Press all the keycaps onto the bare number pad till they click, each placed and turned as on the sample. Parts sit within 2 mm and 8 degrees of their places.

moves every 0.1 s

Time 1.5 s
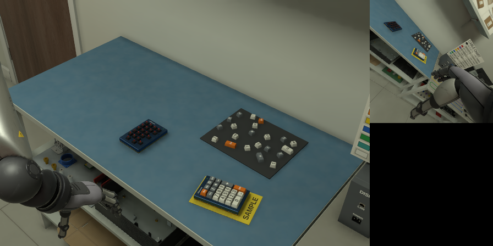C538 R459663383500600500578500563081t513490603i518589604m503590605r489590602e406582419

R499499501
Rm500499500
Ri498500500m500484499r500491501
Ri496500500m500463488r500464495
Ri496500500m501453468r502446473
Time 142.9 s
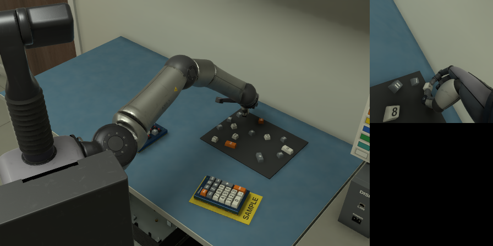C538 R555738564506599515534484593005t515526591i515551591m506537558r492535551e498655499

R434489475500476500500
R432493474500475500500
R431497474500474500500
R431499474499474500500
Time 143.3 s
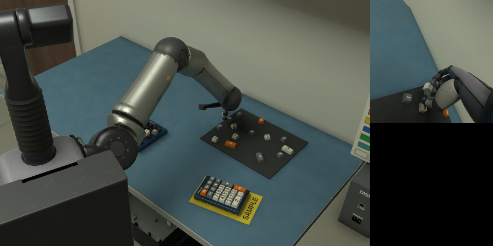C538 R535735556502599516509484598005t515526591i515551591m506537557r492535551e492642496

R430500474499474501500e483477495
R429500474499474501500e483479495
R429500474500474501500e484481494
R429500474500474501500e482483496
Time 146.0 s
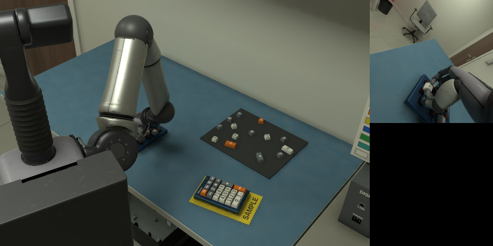C538 R462738529489599511426484565005t515526591i515551592m506537558r492535551e471628494

R500507500i500499500m500500501r500500501
R499508499
R499507499t500501499
hold
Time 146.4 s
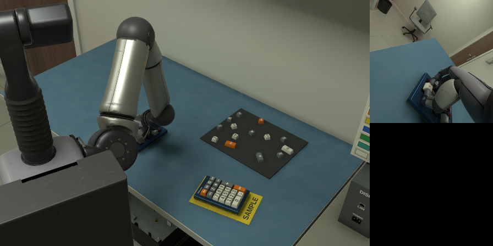C538 R462740529489599511426484566005t515526591i515551592m506537558r492535552e472630496

Rt500499500i500501500m500500499r500500499
Rt500498500i500502500
Rt500497500i500502500
Rt500498500
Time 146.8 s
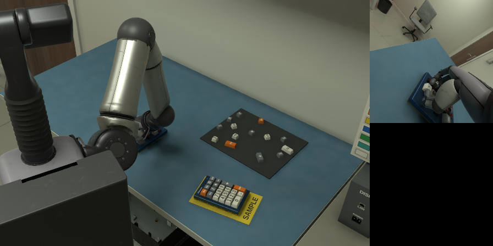C538 R462741529489599511426484566008t515524590i515553592m506537557r492535551e472630496

Rt500500501i500502500m500500502r500499502
R501496501t500501500m500500504r500499503
R502493502r500499504
R502492502m500500503
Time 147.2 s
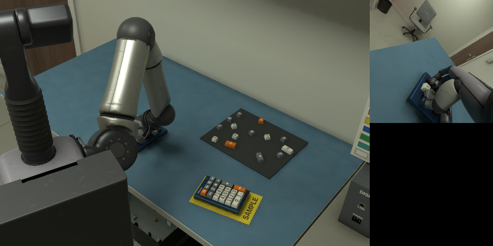C538 R462740529489599511426484566009t515524591i515555592m506537561r492534554e472630496

hold
hold
R499499500
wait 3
R493499503499500499500
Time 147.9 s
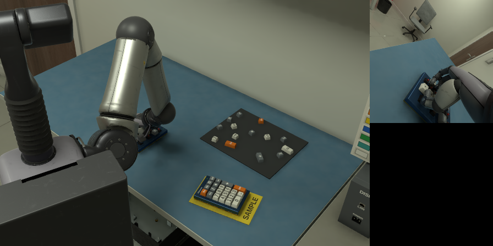C538 R463739529489599511426484566009t515524590i515555592m506537562r492534555e472629495

R487500505498500499500
R487502505
R491506503
R496510501
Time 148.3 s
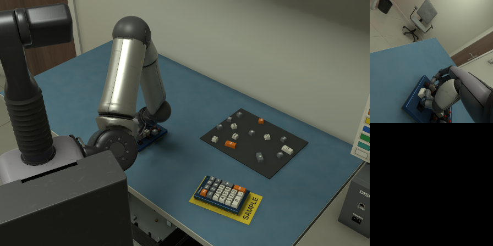C538 R459740531489599509426486566009t515525590i515555592m506537562r492534555e470629496

R499513499
R500513499
hold
R499510501
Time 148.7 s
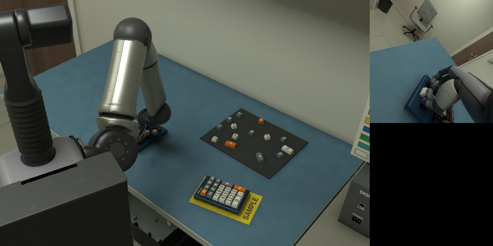C538 R460741530490599509426486566006t514527586i515555592m506537562r492534555e470631497

Rt501497505
Rt501496506
Rt501495507
R498508501
R499499501t502494507
R501490501t502493508e503491492
